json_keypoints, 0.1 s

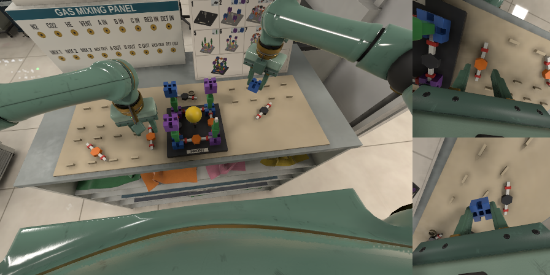R 542 -233 975, 2 0 -100, -63 -77 -1, 36. L 412 156 938, 0 0 -100, -13 99 0, 44. Base. Camera 119 -7 1390, 48 -5 -88, -11 -99 0
{"right": {"points": [539.2, -232.1, 1095.1, 559.3, -211.0, 975.4, 524.2, -254.0, 974.8]}, "left": {"points": [411.7, 155.6, 1058.3, 407.3, 187.6, 938.4, 415.7, 124.6, 938.2]}, "base": [0.0, 0.0, 0.000]}

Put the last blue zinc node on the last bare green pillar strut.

{"right": {"points": [501.9, -193.9, 1120.7, 515.0, -174.3, 1000.8, 491.6, -213.4, 1000.6]}, "left": {"points": [411.7, 155.8, 1058.3, 407.4, 187.7, 938.4, 415.8, 124.8, 938.1]}, "base": [0.1, -0.2, 0.000]}
